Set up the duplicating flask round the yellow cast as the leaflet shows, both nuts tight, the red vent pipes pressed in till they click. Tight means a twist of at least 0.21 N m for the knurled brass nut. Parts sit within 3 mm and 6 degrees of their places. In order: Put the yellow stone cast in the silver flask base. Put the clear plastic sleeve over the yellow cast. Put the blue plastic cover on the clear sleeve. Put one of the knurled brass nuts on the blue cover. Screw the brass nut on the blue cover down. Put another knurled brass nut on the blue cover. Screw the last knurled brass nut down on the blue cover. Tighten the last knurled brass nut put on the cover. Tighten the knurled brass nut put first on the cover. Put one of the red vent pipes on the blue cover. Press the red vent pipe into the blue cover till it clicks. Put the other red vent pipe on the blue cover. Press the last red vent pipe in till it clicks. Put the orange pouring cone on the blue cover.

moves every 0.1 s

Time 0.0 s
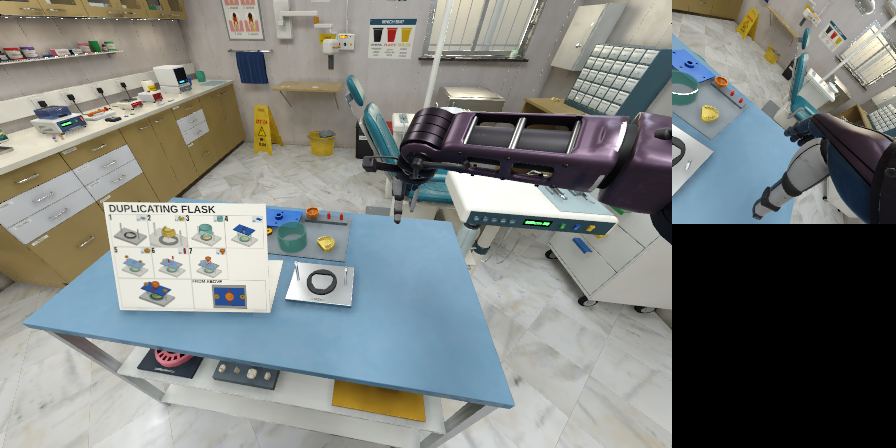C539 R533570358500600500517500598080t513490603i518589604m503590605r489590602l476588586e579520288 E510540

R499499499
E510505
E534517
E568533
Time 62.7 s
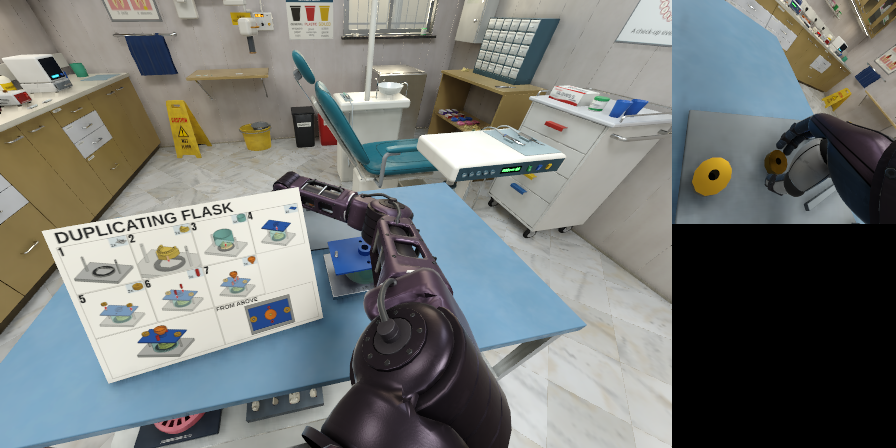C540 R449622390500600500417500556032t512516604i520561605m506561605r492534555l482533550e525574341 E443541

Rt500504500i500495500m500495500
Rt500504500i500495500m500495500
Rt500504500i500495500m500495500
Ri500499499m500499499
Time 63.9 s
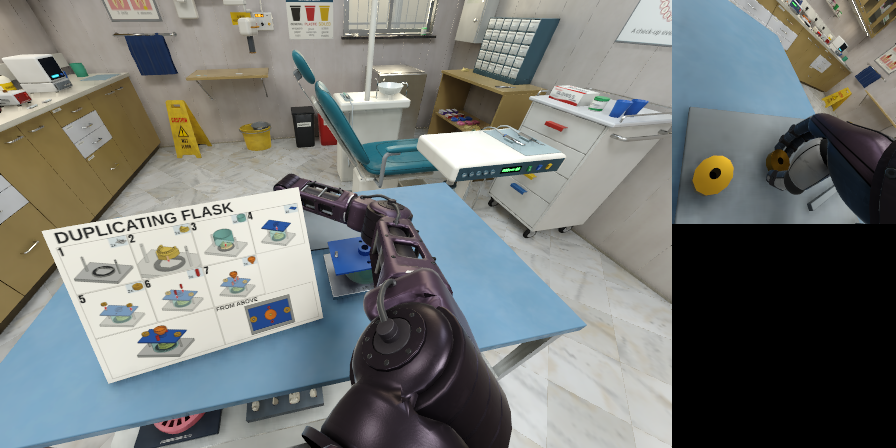C540 R449622390500600500417500556023t513520604i520556605m505555605r492534551l483533547e525574341 E443541

Ri499494499r500500498l500500498
hold
R500493499
R500482499i499493498r500501498l500501499
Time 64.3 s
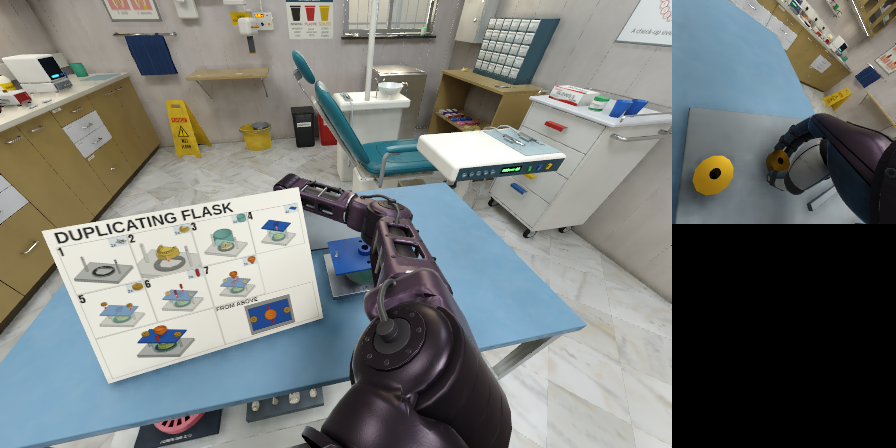C540 R449622390500600500417500556023t512520604i520556605m505556605r492534549l482533544e525574341 E443541

R500468499
R501457499
R503450499
R509448501r499501499l500501499
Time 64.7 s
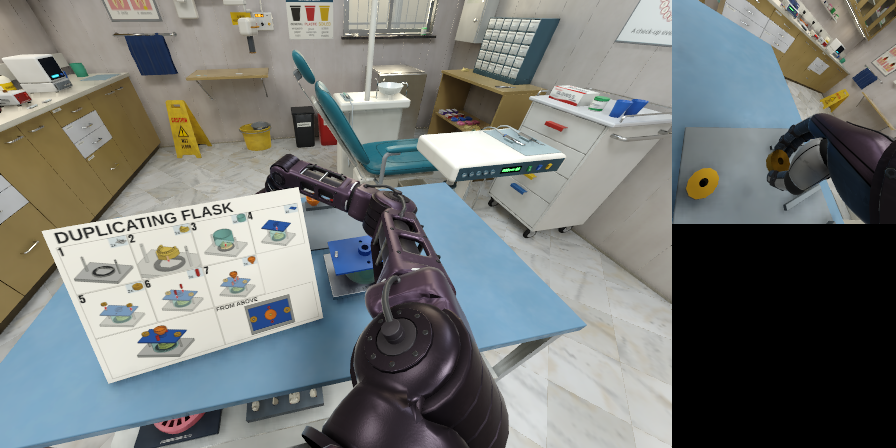C540 R450610390500600500417500556023t512520604i520555605m505556605r492535548l482534544e526569342 E443541

R520453505500501500500
R535465509500502500500
R547479512500503500500
R554490514500504500500
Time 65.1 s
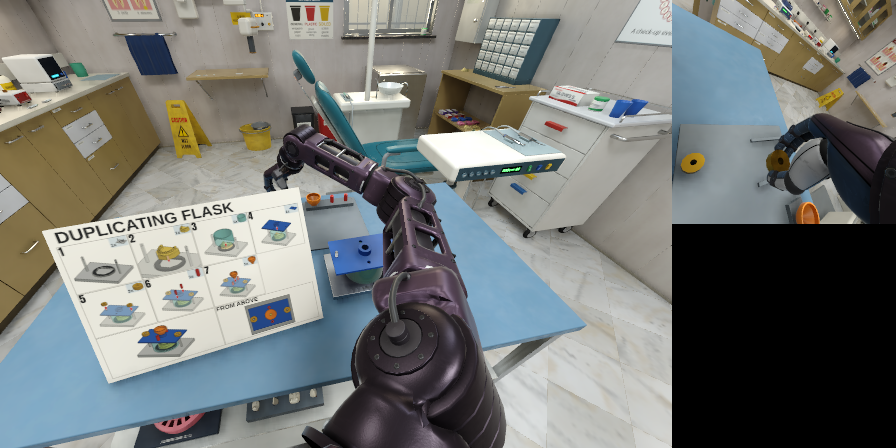C540 R462593394500600500419500558023t512520604i520555605m505556605r491535547l482535543e534562342 E443541

R557497509500504500500
R557499499500504500500
R552499484500505500500
R543498467500506500500e547451474
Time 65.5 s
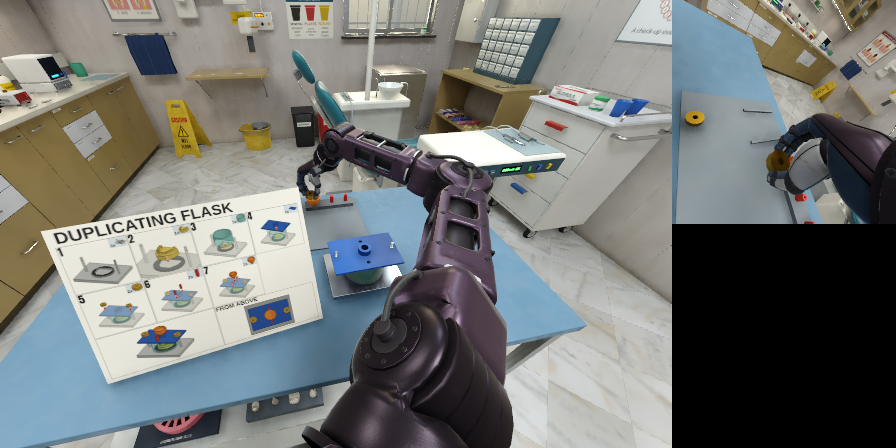C541 R481592395499600500422499562023t512520604i520555605m505556605r491535547l482535543e553550336 E443541

R532499453500506499500
R522500446499505500500
R516500443499505500500
R514500442499505500500
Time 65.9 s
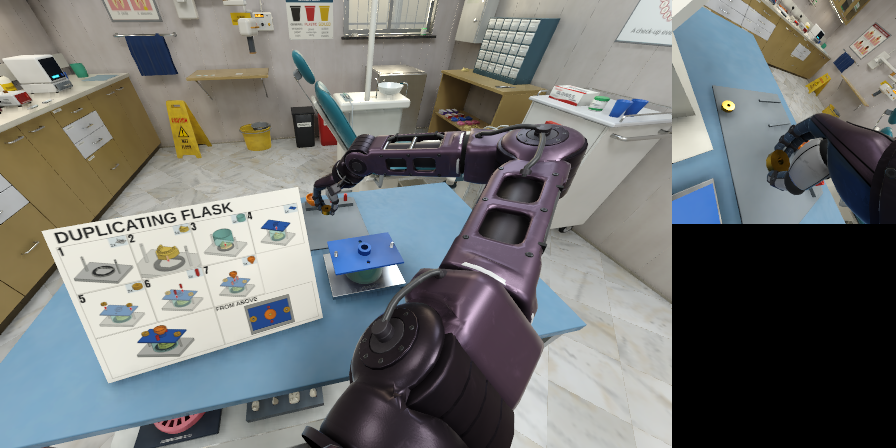C540 R494592375500600501428499569023t512520604i520555605m505556605r491535547l482535543e567532324 E443541

R513500442499504500500
R512501443499504500500
R509505454499503500500
R505512470499502500500
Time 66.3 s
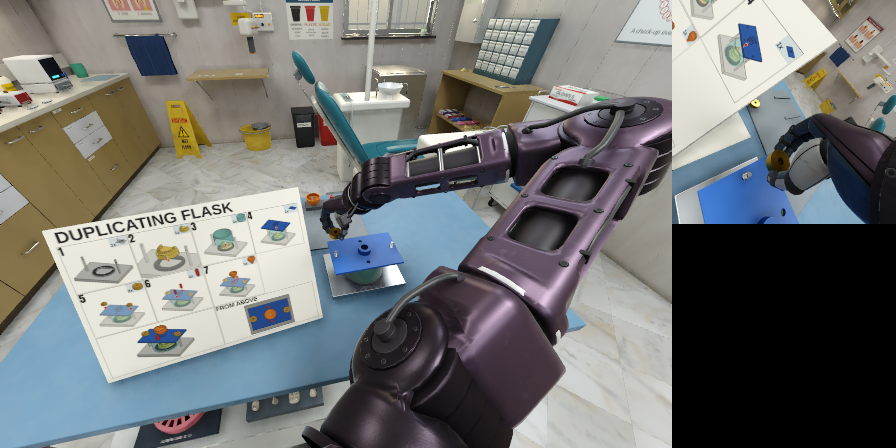C540 R500592354500600501432499573023t512520604i520555605m505556605r491535547l482535543e574523313 E443541

R502513485
hold
R498502498
R498500499
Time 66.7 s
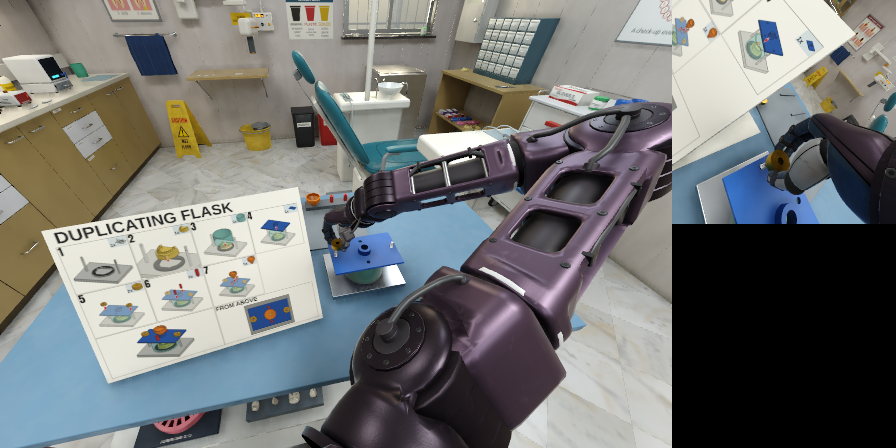C540 R501596350500600500432500573023t512520604i520555605m505556605r491535547l482535543e575524312 E443541

hold
hold
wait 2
R499501500
hold
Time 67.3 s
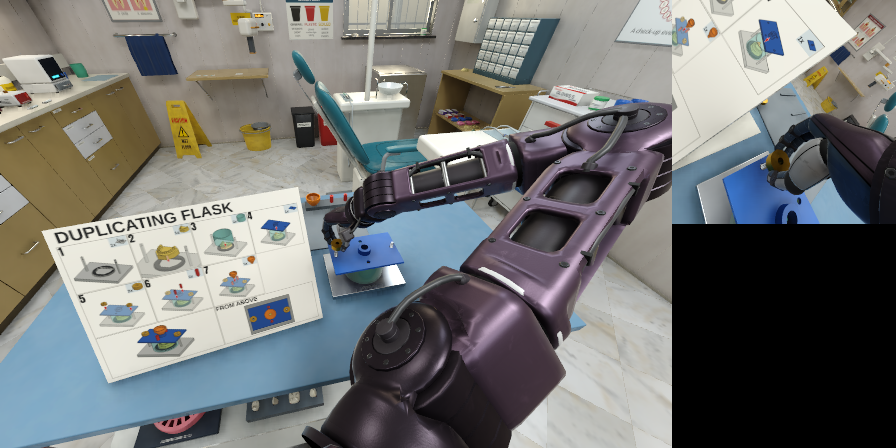C540 R501596350500600500432500573023t512520604i520555605m505556605r491535547l482535543e575524313 E443541

R498501500500501500500
hold
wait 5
R499500499
R499502499
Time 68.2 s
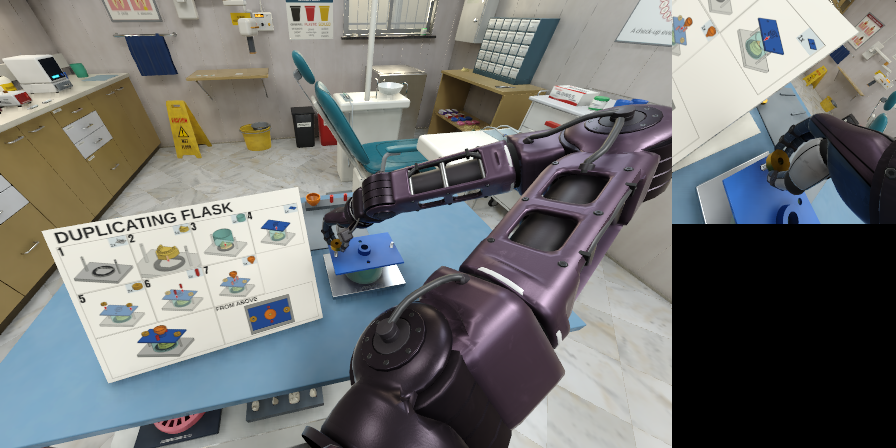C540 R500596350500600500433500574023t512520604i520555605m505556605r491535547l482535543e575525313 E443541

R498504499
R498505500
R498505500501500499500
R498505499
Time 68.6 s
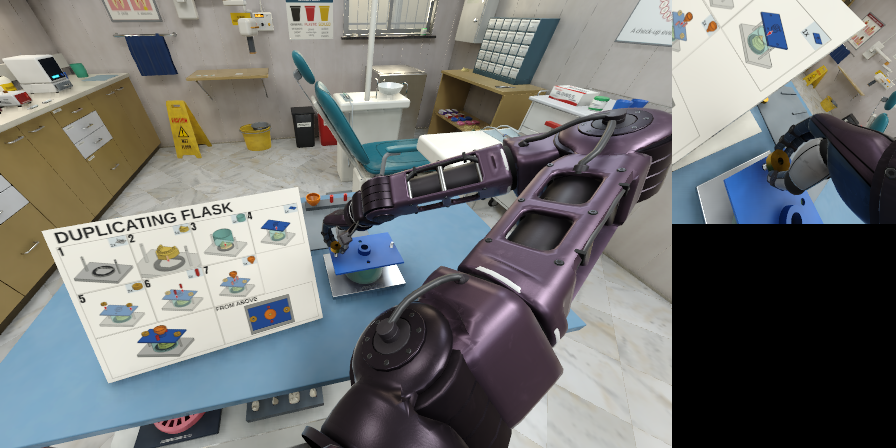C540 R500598350500600500433500574023t512520604i520555605m505556605r491535547l482535543e574526314 E443541

R498505499
R499505499
R499505500
R499505499
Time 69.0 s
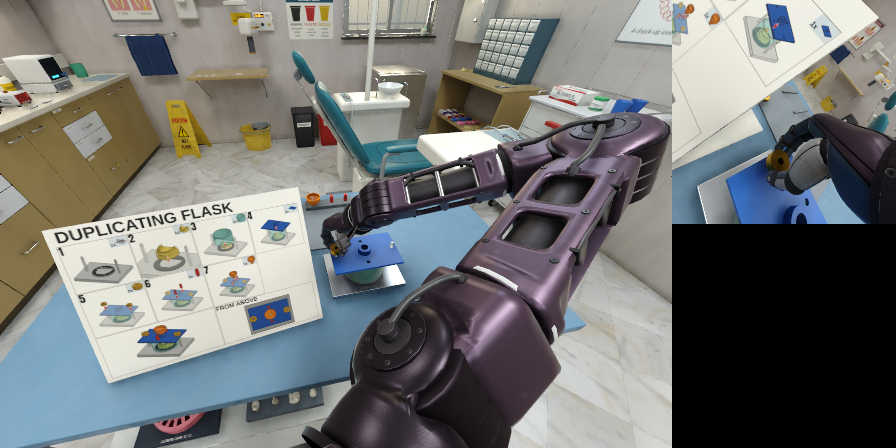C540 R500600350500600501433500574023t512520604i520555605m505556605r491535547l482535543e574528315 E443541

R499505499
R499505499
R499504499
hold
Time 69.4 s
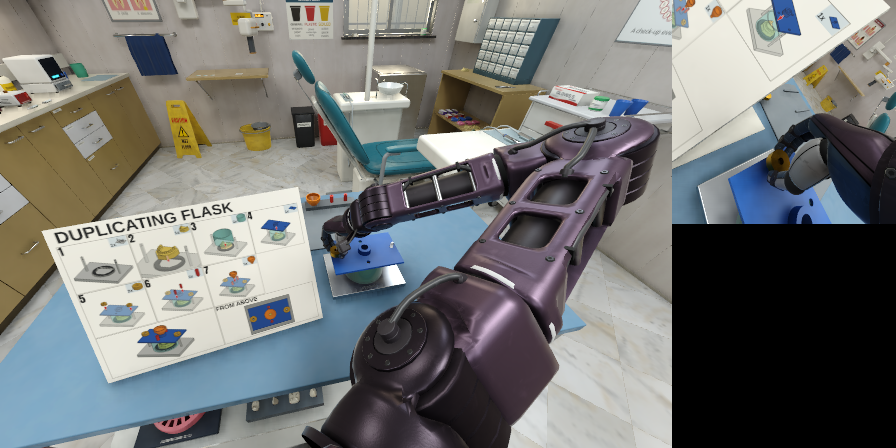C540 R500602350500600501433500574023t512520604i520555605m505556605r491535547l482535543e574529316 E443541

hold
R500499499t501510498i499494499m500495499r500501500
R500498500t500503500i500498500m500498500r500501500
R500498502t500499500i500501500m500501500r500499500
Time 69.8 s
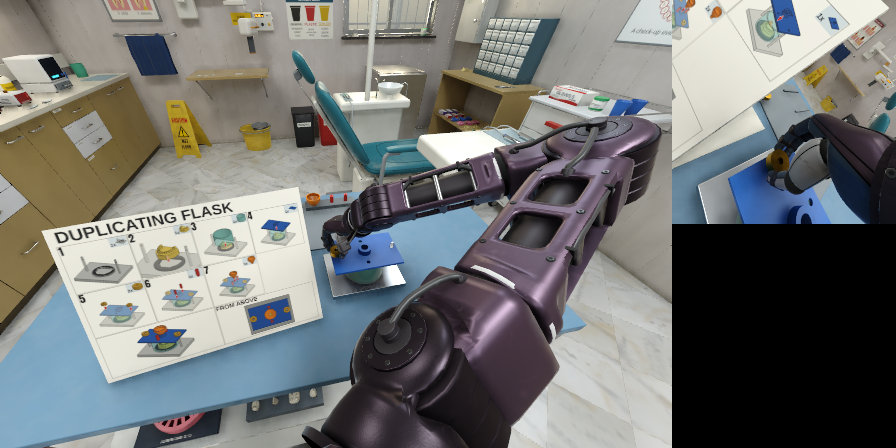C540 R500602350500600501433500574024t512519605i521556606m505556606r491536547l482535543e574528316 E443541

R501499504t500497500i500503500m500503500r500499500
R501499506t500495500i500505500m500505500
R501499508t500485500i499517500m500516500r500499503l500498502
R499500509t500483499i500514499l500499502
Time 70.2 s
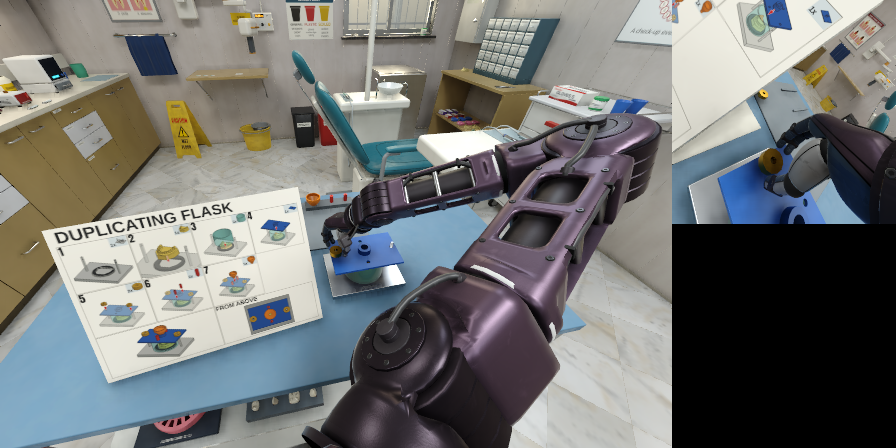C540 R500602352500600501433500574037t512513605i520563606m505563606r491535547l482535543e573528316 E443541

R498500509t500491499r500499506l501498505
R497500509t500499500i500503500l501499503
R496500507
Rr500500502l500500501
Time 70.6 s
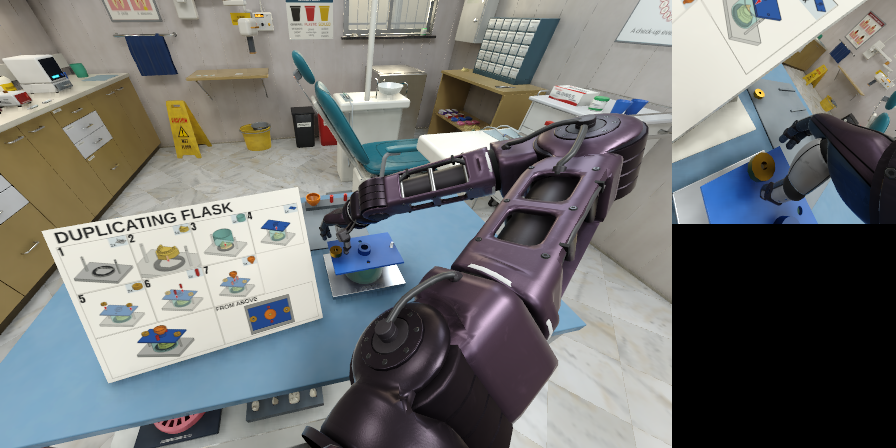C540 R500602356500600501433500574056t512504604i520573606m505573605r492534553l482533547e572528317 E443541

R498499501r500500502l500500501
Rl500500501
Rl500500501
Rr500500501l500500501
Rl500500501
R499500499
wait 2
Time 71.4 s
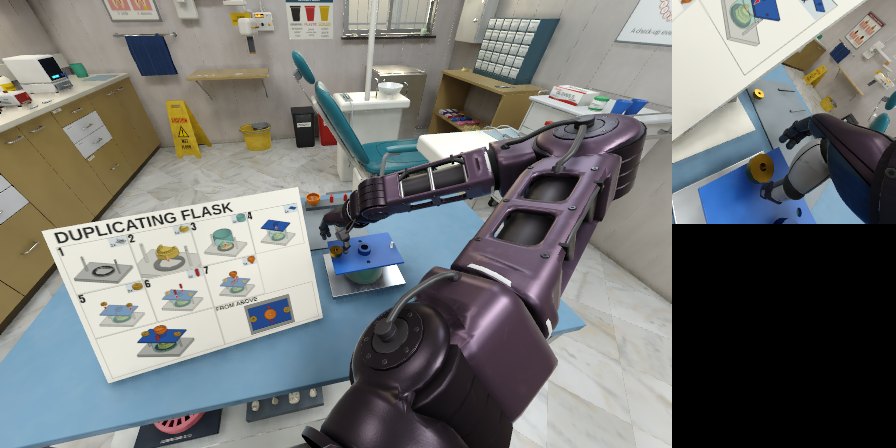C540 R500602356500600501433500574055t512505605i520573606m505573605r492533555l482533549e572528318 E443541

R492500495499500500500
R486500491499500501500
R483501488
R484500489t504503500
